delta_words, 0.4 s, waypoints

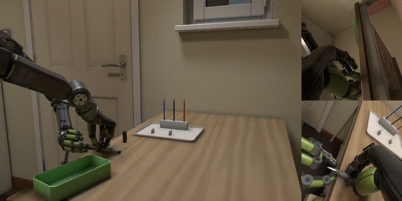R -178 303 859, -1 100 0, 50 0 87, 6, tips 13 34 124, 22 55 125, 4 55 124, -11 43 56, -22 42 51. L -222 312 875, 90 -2 -43, 42 30 86, 24, tips 15 -27 125, 24 -66 125, 6 -66 125, -10 -40 66, -21 -39 60. Base. Camera 317, 0 17 99, 100 2 0

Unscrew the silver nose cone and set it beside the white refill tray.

R left 2 down 11 near 1 tipaway 0 close 6t506532486i499484494m501489495r500500500l500500500 L up 1 away 1 tipaway 35 tipright 16 close 1t500500500i500500500m500500500r500500500l499500500 B500500500
